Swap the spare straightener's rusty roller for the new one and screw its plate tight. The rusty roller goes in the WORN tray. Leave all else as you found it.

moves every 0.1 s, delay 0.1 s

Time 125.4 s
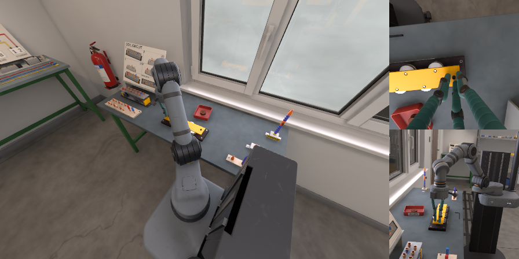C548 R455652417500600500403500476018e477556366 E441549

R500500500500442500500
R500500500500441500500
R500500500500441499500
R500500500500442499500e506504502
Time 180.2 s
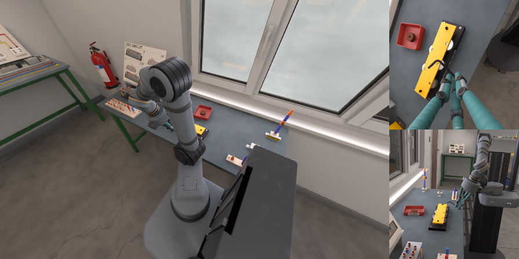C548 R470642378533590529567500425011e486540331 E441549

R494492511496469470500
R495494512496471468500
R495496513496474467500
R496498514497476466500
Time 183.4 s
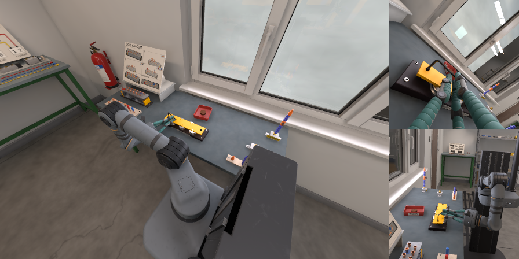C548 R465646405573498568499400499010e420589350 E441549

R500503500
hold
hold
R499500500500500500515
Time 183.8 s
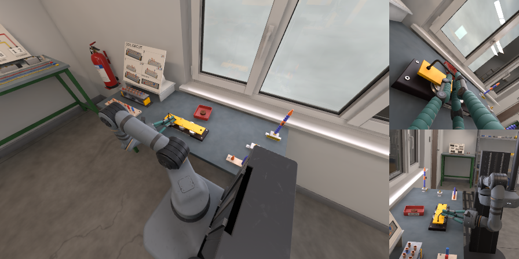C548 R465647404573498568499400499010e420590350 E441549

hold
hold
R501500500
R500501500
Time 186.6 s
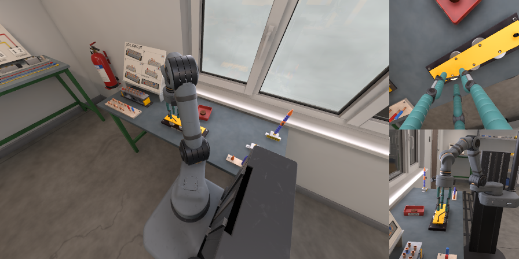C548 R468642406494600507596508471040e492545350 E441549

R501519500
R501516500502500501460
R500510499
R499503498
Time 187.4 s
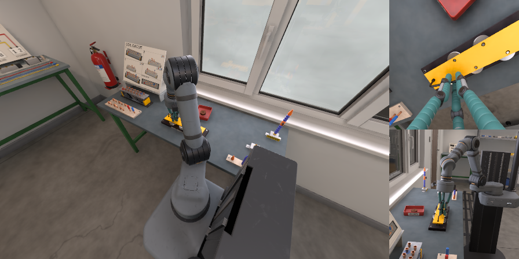C548 R468650405492599509595510472011e493546351 E441549

R500498500497500497500
R499496501495500495500
R499496501494500495500
R499496501495501495500
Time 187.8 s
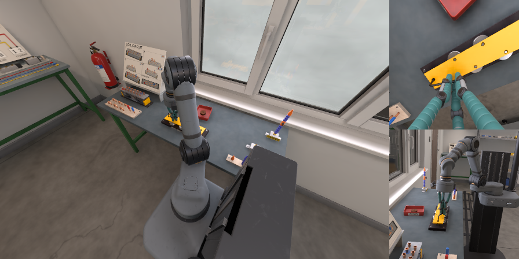C548 R468649405496600505596506472009e490547354 E441549

R497498498497507497500
R494500495499514499500
R491500493500519500500
R489500493500523500500
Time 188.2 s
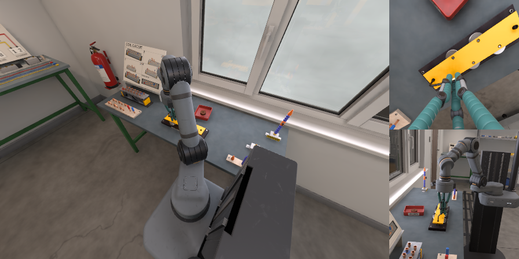C548 R466648405500600500593500462009e487548356 E441549

R487500493500526501500
R485500494500527501500
R484500496500527501500
R483500497500527501500
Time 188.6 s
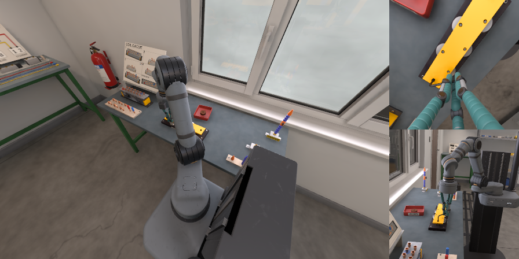C548 R461648401501600500572500431009e483547353 E441549

R483500499500527501500
R483500501500527501500
R482500503500527502500
R483500504500526502500
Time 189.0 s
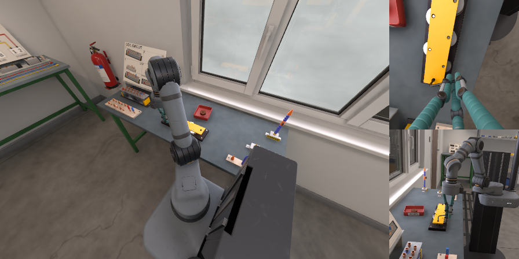C548 R454648401501600500539499408009e477548353 E441549

R483500506500526501500e492505506
R483500508501527501500
R484500510501527502500
R484500512501526502500
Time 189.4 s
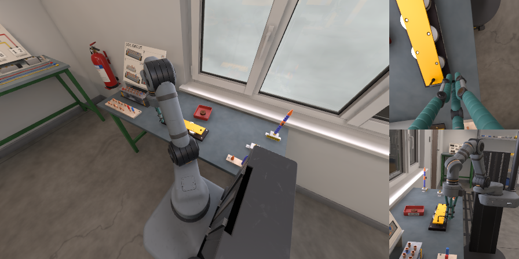C548 R448647402502600499500499400009e473550356 E441549

R485500514501526502500
R487500516501527501500
R488501518501527501500
R490501519502527501500
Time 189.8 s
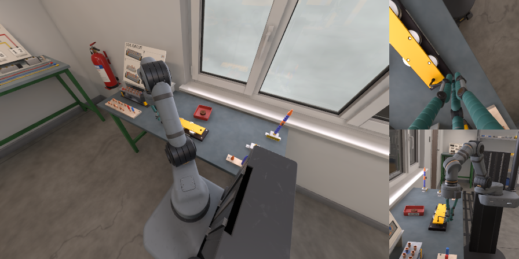C548 R443647407501600498461499408009e468553360 E441549

R492501521502526502500
R494500522502526502500
R496501522502525501500
R499501522503524501500
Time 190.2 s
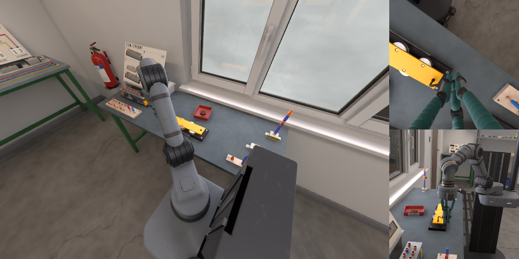C548 R440647413501600498429499430009e465557364 E441549

R501501522503522501500
R502500522503521501500
R504500522503521500500
R506500521503520500500
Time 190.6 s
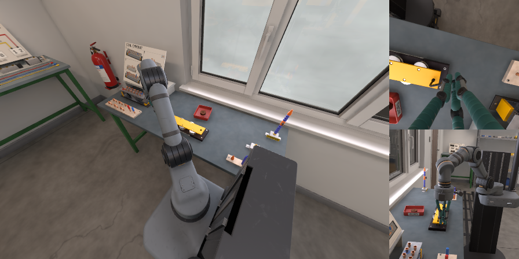C548 R439647418500600498410499457009e463561368 E441549

R507500520503518500500
R509500520503517500500
R510500519503517500500
R511500519503516500500
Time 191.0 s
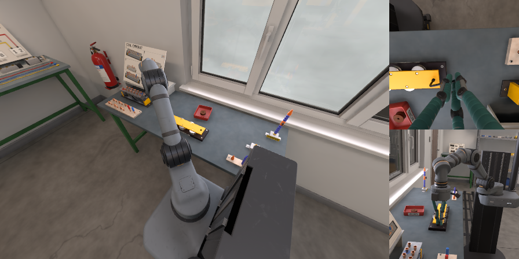C548 R440647422500600498402500482009e463564371 E441549

R512500518502515500500
R513500517502514500500
R512500515503510499500
hold
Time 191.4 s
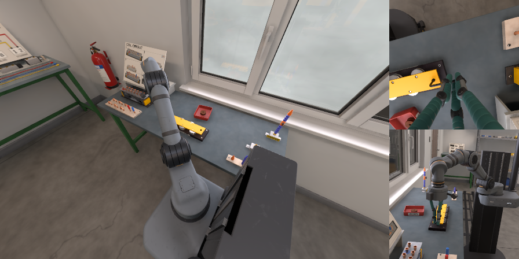C548 R441647425499600497400500503009e464567374 E441549

hold
R507500508502500499500
R505500504502498499500
R502500500502495500500
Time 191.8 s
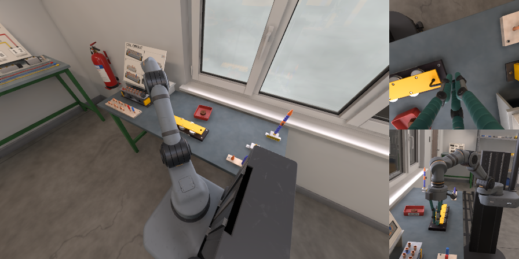C548 R441647426500600498400500505009e464566373 E441549

R500500497501492500500
R499500494501490499500
R499500493500489499500
R500499495
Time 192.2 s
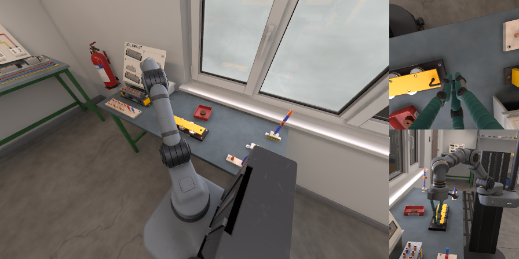C548 R440647424500600500400500495009e463563370 E441549

R501496498499497500500
R501488499
R504482498
R516484489500497500500
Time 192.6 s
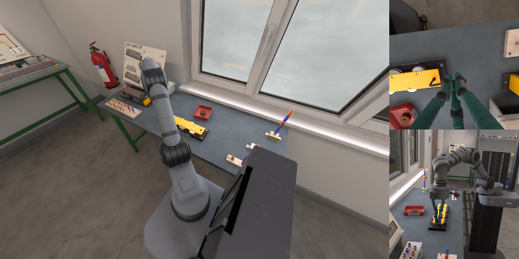C548 R440645422500600500401500488009e463562369 E441549

R531490479500493500500
R540494473500492500500
R541497472499491499500
R541500472499491499500
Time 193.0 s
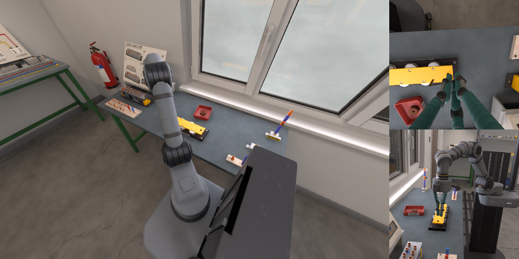C548 R451640415499600501402500480009e471553361 E441549

R541501472499491499500
R542500472499491499500
R541500472498491499500
R541500472498491499500
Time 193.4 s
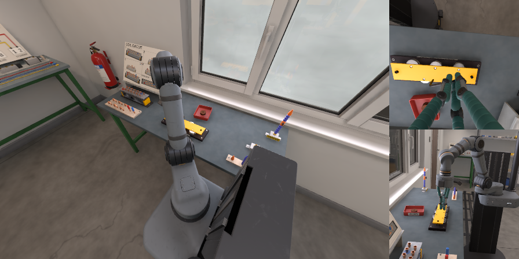C548 R469640404500600501406500467009e482545349 E441549

R541500472499491499500
R540500473499492499500e524493477
R537502475499492499500
R529507481499494500500
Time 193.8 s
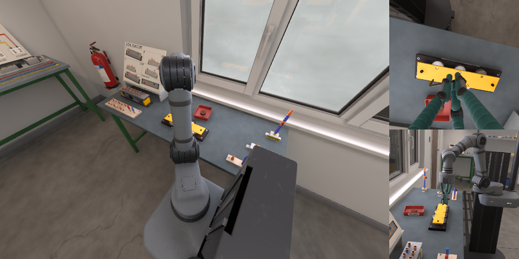C548 R487640392500600501411501455009e493541339 E441549

R519512487499496500500
R509509493
hold
hold
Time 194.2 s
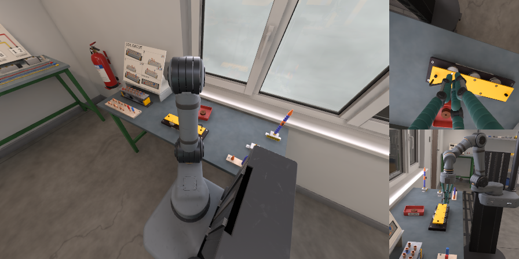C548 R496644386500600500414500449009e497540335 E441549

hold
R497502499
R495505498499500499500
R496505497
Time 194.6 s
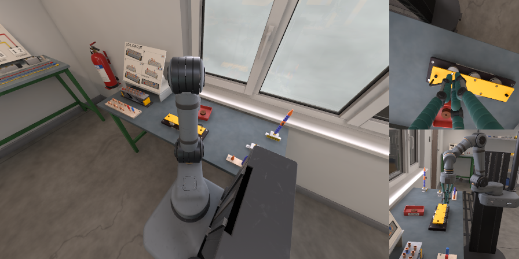C548 R496644386500600500414500449009e497540335 E441549

R498504498
R499503500
hold
R500502500
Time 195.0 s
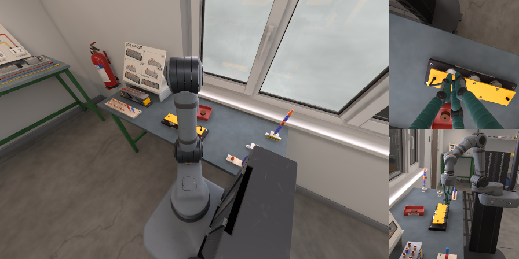C548 R495646385501600499414500449009e496540336 E441549

R500502500
R500502500
R500502500
R500503500
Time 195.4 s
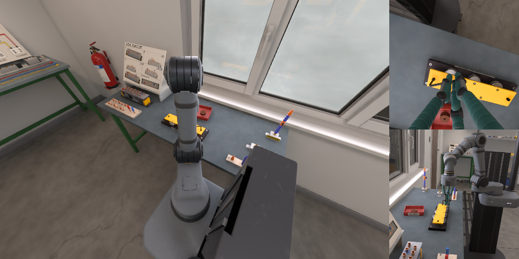C548 R495647385501600499414500449009e496540337 E441549

R500504500
hold
hold
hold
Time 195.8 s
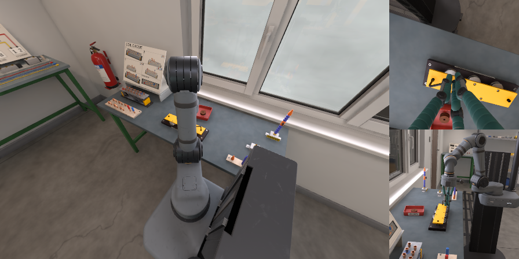C548 R495648385501600499414501449009e496540337 E441549

R501501497500496501500
R502501495500492501500
R502501494500491500500
R502501495500491500500
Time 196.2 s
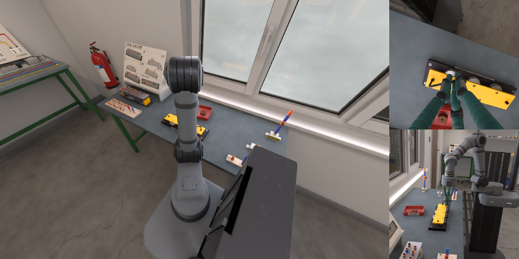C548 R495648384501600500417500444009e497540336 E441549

R502501495499491500500
R502500495499492500500
R501501499499498500500
R500501503500505500500
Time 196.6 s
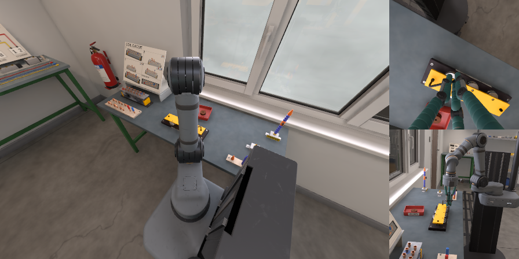C548 R495648382501600500425500434009e497540334 E441549

R500501505500509500500
R500500505500510500500
R501500506500510500500
R501501505500509500500
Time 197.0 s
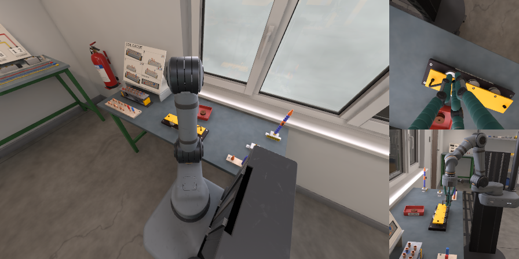C548 R495648384501600499419500442009e496540336 E441549

R501501505500509500500
R501501505500509501500
R501501506500510501500
R502501506501510500500
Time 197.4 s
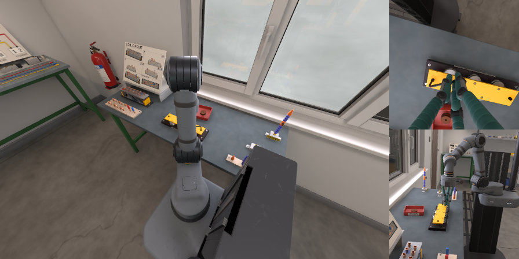C548 R495648386501600499412500453009e496541338 E441549

R502501505501509500500
R502501504500508500500
R502501501500502500500
R501501497500495500500
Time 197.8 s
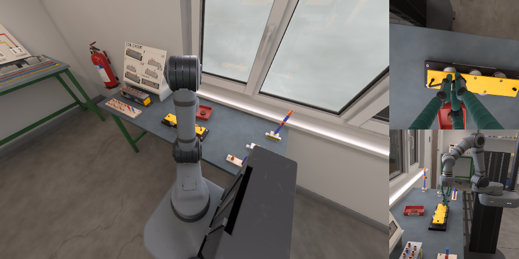C548 R495648388501600499406500466009e495541340 E441549

R501500494500491500500
R501500494500490500500
R501501494500490500500
R501501495500491500500
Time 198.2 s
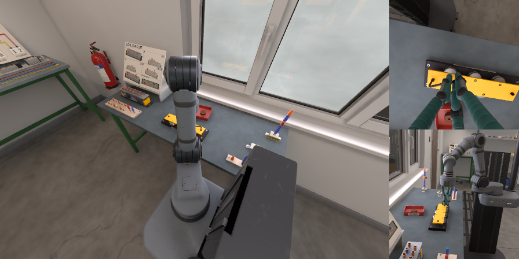C548 R495648386501600500410501456009e496541338 E441549

R501501497499494500500
hold
hold
R501498500
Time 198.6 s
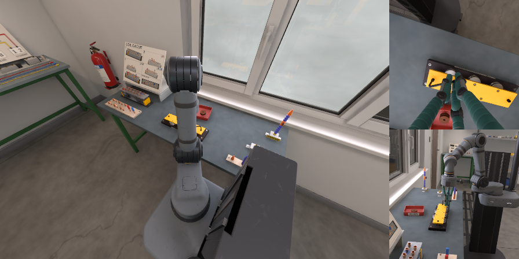C548 R495648385501600499414501449009e496541337 E441549

R501495499500498501500
R503492498501491504500
R504491497501485507500
R503494497500488506500
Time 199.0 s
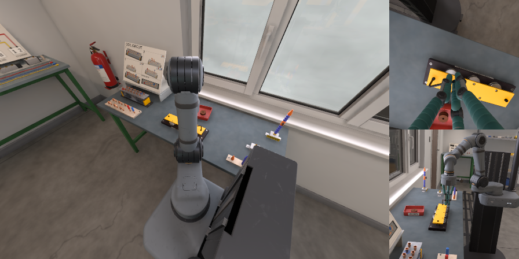C548 R495646385499600500417499444009e498540335 E441549

hold
hold
hold
R499501496500498500500
